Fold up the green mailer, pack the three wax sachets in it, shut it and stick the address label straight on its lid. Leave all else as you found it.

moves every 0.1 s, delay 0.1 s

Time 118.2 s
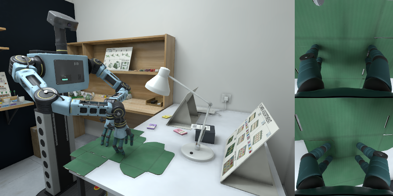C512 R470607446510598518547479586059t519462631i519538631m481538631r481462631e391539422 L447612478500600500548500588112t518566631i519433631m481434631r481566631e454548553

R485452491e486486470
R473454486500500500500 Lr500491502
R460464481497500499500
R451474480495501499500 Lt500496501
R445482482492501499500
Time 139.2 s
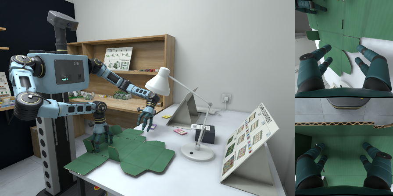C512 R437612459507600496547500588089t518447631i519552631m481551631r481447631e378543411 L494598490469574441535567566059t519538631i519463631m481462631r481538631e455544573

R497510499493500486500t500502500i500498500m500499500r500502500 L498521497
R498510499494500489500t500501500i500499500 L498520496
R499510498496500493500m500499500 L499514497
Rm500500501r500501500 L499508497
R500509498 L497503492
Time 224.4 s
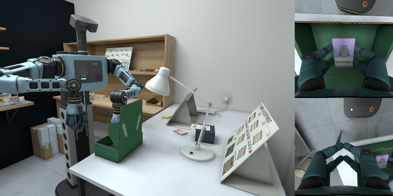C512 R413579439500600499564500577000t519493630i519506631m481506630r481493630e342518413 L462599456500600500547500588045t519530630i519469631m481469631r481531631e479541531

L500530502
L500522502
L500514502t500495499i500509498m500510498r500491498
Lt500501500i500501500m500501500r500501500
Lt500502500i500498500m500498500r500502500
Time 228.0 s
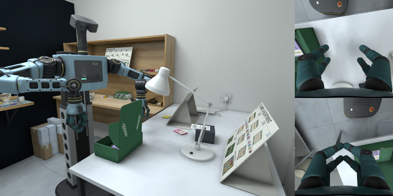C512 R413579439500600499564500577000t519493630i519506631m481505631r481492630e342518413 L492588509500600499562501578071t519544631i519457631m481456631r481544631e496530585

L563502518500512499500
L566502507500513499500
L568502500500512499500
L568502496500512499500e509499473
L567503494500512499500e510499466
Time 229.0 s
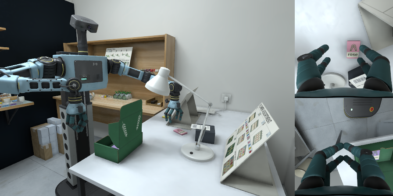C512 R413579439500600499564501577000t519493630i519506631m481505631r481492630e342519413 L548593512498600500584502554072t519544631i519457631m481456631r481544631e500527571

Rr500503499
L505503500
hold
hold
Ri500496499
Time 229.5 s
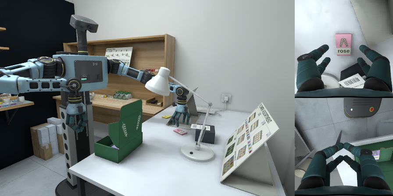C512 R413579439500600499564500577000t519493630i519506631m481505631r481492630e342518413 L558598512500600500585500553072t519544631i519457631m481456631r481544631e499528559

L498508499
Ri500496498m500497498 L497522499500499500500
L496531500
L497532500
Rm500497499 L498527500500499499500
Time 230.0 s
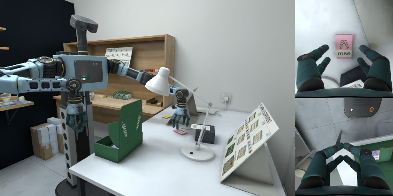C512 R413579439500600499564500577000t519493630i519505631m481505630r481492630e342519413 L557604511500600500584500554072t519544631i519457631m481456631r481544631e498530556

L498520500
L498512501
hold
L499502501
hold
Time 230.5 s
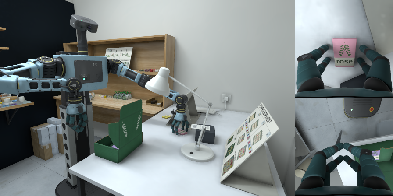C512 R413579439500600499564500577000t519493630i519505631m481505630r481492630e342518413 L557612511500600500584500554072t519544631i519457631m481456631r481544631e495532550

Rr500504499 Lt500494500i500506500m500505500r500494500
hold
Lt500494500
Lt500494500i500506500m500505500r500495500
Lt500494500m500505500r500495500
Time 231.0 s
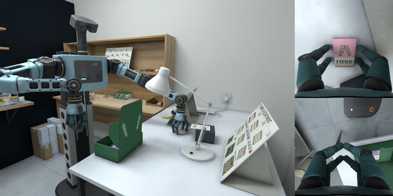C512 R413579439500600499564500577000t519493630i519505631m481506631r481493631e342519413 L557613511500600500584500554063t519539631i519460631m481459631r481540631e495532549

Li500506500m500505500r500495500
Lt500495500m500505500r500495500
Lt500495500i500505500m500505500r500495500
Li500505500m500505500r500495500
Lt500501500i500500501m500505500r500495500
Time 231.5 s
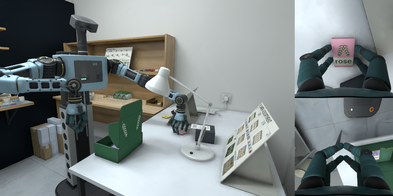C512 R413579439500600499564500577000t519493630i519505631m481506631r481493631e342519413 L557613511500600500584500554051t519532631i519464631m481464631r481533631e495532549

Lm500505500r500499500
Lt500497500i500505500r500496500
Lt500491499i500513498m500512498r500488498
Lt500486497i500521496m500519496r500480495
Lt500487497i500522496m500521496r500479495
Lm500520496
hold
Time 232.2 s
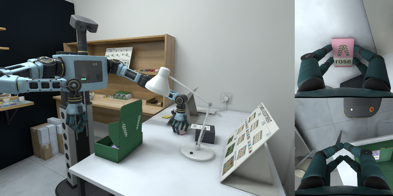C512 R413579439500600499564500577000t519493630i519505631m481506631r481493631e342519413 L557613511500600500584500554046t519529630i519467631m481467631r481530630e495532549

Ri500497498 Li500520496
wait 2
Ri500497499 L495485502
L490470502
L482458504
L466458508e509489558
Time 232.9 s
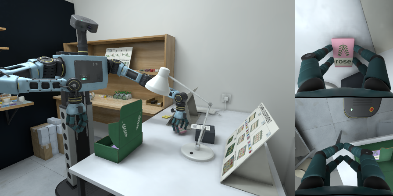C512 R414579439500600499564500577000t519493630i519506631m481506631r481493631e342519413 L556607511501600500584499555045t519529630i519467631m481468631r481530630e497532556

L451461509
L440468509
L434475506500499502500
L433481499500495502500
L432486492500490502500
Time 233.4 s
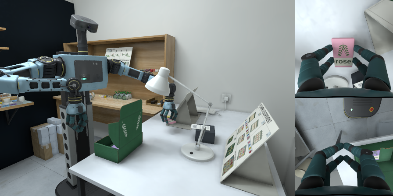C512 R413579439500600499564500577000t519493630i519506631m481506631r481493631e342518413 L535593514502600500583498555045t519529630i519467631m481468631r481530630e499528580

L432490485500487502500
L432492481500485502500
L433493479500484502500
Ri500496498 L433494478500483502500
L433494479500483501500
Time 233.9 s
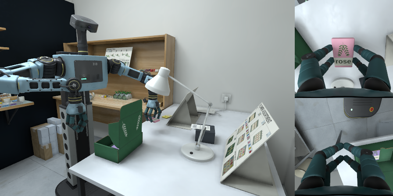C512 R413579439500600499564500577000t519493630i519506631m481506631r481493631e342518413 L510590508501600500573499569045t519529630i519467631m481468631r481530630e497529584

L433494478500484501500
Ri500496499 L434494477500484501500e498515471
L436494474500485501500e497516464
L442496467500487501500e495516455
L448497458500491501500
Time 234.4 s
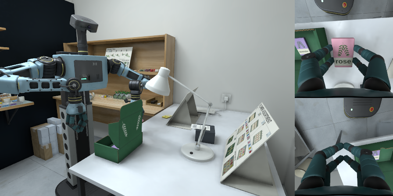C512 R413579439500600499564501577000t519493630i519506631m481506631r481493631e342518413 L479587498501600500552499585045t519529630i519467631m481468631r481530630e496535574

L458499449
L466500442
L475502438
L483504436
L491506435
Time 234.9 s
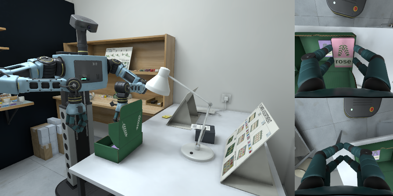C512 R413579439500600499564501577000t519493630i519506631m481506631r481493631e342518413 L463588475500600501547499588045t519529630i519467631m481468631r481530630e490540549

L497507441
Rr500503498 L500505460498500499500
hold
hold
hold
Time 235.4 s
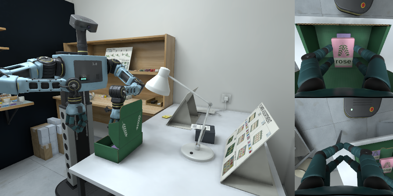C512 R413579439500600499564500577000t519493630i519506631m481506631r481492630e342518413 L461590457500600502547498588045t519529630i519467631m481468631r481530630e481538530

Rr500503499
hold
hold
L501510500
L502521500
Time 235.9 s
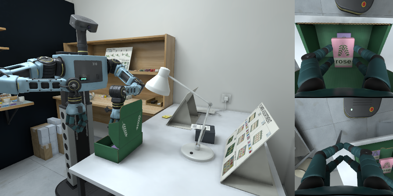C512 R413579439500600499564500577000t519493630i519506631m481506631r481492630e342518413 L462590456501600500547499588045t519529630i519467631m481468631r481530630e481538530

L502529500499500501500
L502531501
L501531501
L500530501
Rr500504499 L500525501
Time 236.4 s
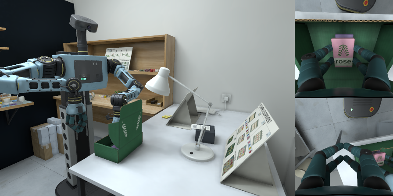C512 R413579439500600499564500577000t519493630i519506631m481506631r481492630e342518413 L462601456500600500547500588045t519529630i519467631m481468631r481530630e479542531

L500518501t500492499i500515497m500515497r500486497
L500510502t500497499i500505499m500505499r500495499
Ri500497498 Lt500501500i500499500m500499500r500501500
Lt500503500i500497500m500497500r500503500
Lt500505500i500495500m500495500r500504500
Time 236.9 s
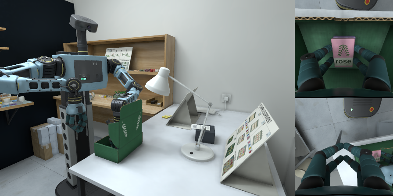C512 R413579439500600499564500577000t519493630i519506631m481506631r481493631e342518413 L462609456500600500547500588048t519530630i519466631m481467631r481531631e477544531

Lt500509500i500493500m500493500r500508500
hold
Li500498500m500497500
L500500501t500501500
Lt500500501i500501500m500501500
hold
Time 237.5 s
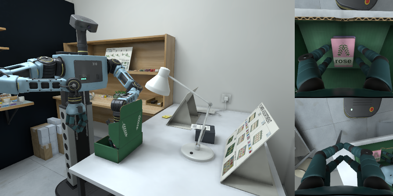C512 R413579439500600499564500577000t519493630i519506630m481506631r481493631e342518413 L462609456500600500547500588064t519540630i519459631m481460631r481540631e477544531

hold
L498477502t500504500i500496500m500496500r500504500
L497457506
L498445516e520485511
L501448530
L507462545t500501500
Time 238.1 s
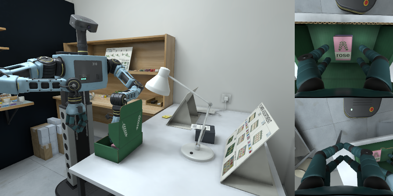C512 R413579439500600499564500577000t519493630i519506630m481506631r481493631e342518413 L462598458500600499547501588070t519543631i519457631m481457631r481543631e480542533

L511476556
L514487563
L516493565502499500500
L520496565502496500500
L524498564502492501500
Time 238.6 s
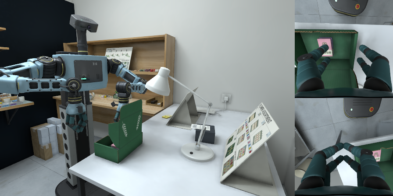C512 R413579439500600499564500577000t519493630i519506630m481506631r481493631e342518413 L467587479500600498547502588072t519544631i519456631m481456631r481543631e491540552

L529499562501487501500
L532501560501483501500
L534502559501480500500
L535502559502479500500
L535502558501479500500
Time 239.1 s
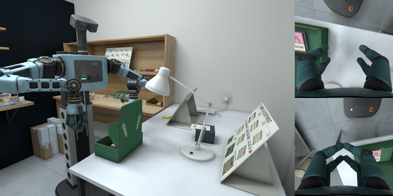C512 R413579439500600499564500577000t519493630i519506630m481506631r481493631e342518413 L479587504500600498530502596072t519544631i519456631m481456631r481543631e495536580

Ri500496499 L535502557501479500500
L535502557501479500500
L535501557501479500500
Rr500503498 L535501557501479500500
L535501557501478500500
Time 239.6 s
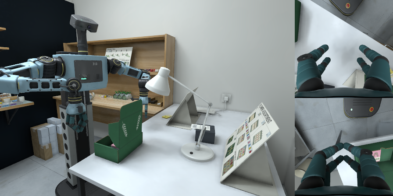C512 R413579439500600499564500577000t519493630i519506631m481506631r481493631e342518413 L495588528499600499499501600072t519544631i519456631m481456631r481543631e491523604

L535501557501478500500
Rr500503499 L535501557500479500500
L535501557500479499500
L535501557500479499500
L535501557501479499500
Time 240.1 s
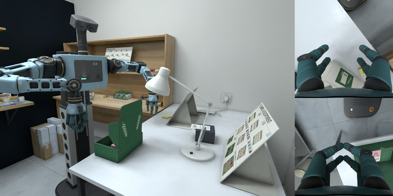C512 R413579439500600499564500577000t519493630i519506631m481506631r481492630e342518413 L511589551499600499468501595072t519544631i519456631m481456631r481543631e483506617

L535501556501479500500e488483509
L535502556501479500500e490488507
L536503556500479500500e493494505
L537506554500481499500
L539511551500484499500
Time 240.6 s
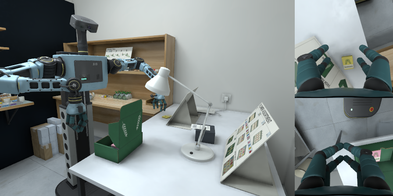C512 R414579439500600499564500577000t519493630i519506631m481506631r481492630e342519413 L526590575499600499441500580072t519544631i519456631m481456631r481543631e478498621

L541520544501490499500
L541525537
L529521523
hold
L503504503
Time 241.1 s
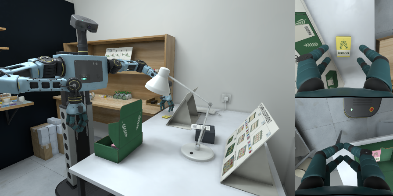C512 R414579439500600499564501577000t519493630i519506631m481506631r481492630e342518413 L544598592499600499429500571072t519544631i519456631m481456631r481543631e482505619

L499500500
hold
Ri500497498
L499507499
Rr500504499 L498520498
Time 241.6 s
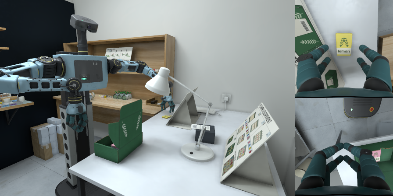C512 R413579439500600499564501577000t519493630i519506631m481506631r481492630e342518413 L545599593500600500429500571072t519544631i519456631m481456631r481543631e483506618

L498530498
L498531499
L498526500
L498519500
L499512500
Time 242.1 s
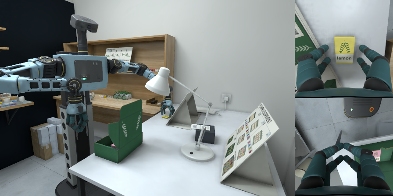C512 R414579439500600499564501577000t519493630i519506630m481506631r481493631e342518413 L545609592499600500430500571072t519544631i519456631m481456631r481543631e485512615

L499506500
hold
hold
Lt500495500i500506500m500506500r500494500
hold
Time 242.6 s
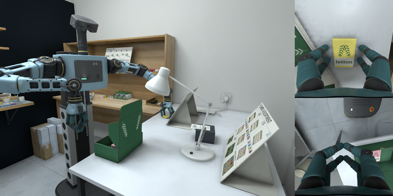C512 R414579439500600499564501577000t519493630i519506630m481506631r481493631e342518413 L545613593500600500430500571072t519544631i519456631m481456631r481543631e485514614

Lt500495500
Lt500495500i500505500m500505500r500495500
Lt500495500i500505500m500505500r500495500
Ri500496499 Lt500495500i500505500m500505500r500495500
Lt500495500i500505500m500505500r500495500
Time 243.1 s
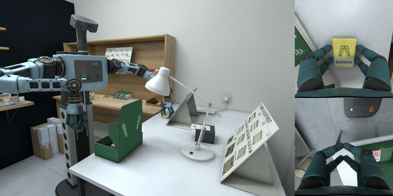C512 R414579439500600499564501577000t519493630i519506630m481506631r481493631e342518413 L544613592500600500430500571057t519537631i519464631m481464631r481535631e485514614

Lt500495500i500505500m500505500r500495500
Lt500495500i500505500m500505500r500500501
Lt500499500i500501500m500501500r500499500
Lt500495499i500508499m500508499r500491499
Lt500490498i500516497m500516497r500483497
Lt500487497i500521495m500521495r500478495
hold
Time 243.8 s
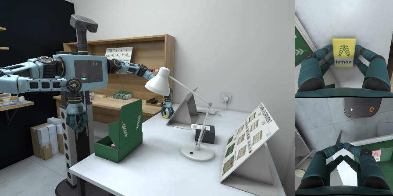C512 R414579439500600499564501577000t519493630i519506631m481506631r481493631e342518413 L544613592500600500430500571048t519532631i519468631m481468631r481532631e485514614

hold
Lm500518496
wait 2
L494480496
L488462491
L479453481
L470457470500499500500
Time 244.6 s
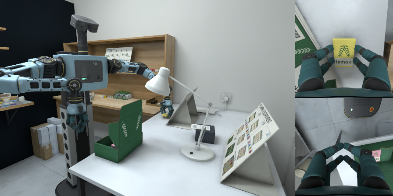C512 R414579439500600499564501577000t519493630i519506631m481506631r481493631e342518413 L543606591500600500430500571046t519531630i519469631m481469631r481531631e484510616

L464465461
L462472456500500501500
L462479453500505501500
Rr500503498 L462484451500510501500
L462489449500516501500
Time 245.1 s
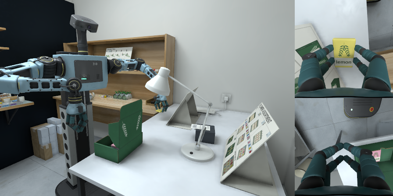C512 R414579439500600499564501577000t519493630i519506631m481506631r481493631e342518413 L528593574501600500431500572045t519531630i519469631m481469631r481531631e480500621

L462492448499521500500
Ri500497498 L463494447499524500500
L463495447499525500500
L463495447500525501500
L463496447500525501500
